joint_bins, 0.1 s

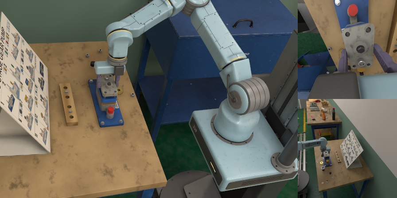R joints -103 -65 -99 109 -83 84 -90, 477 -211 100, 0 17 -99, 100 0 0, 55. Torso joints 525. Camera 821 788 1071, -32 -65 -69, -94 28 17

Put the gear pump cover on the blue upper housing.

128 127 127 129 127 126 129 161 128
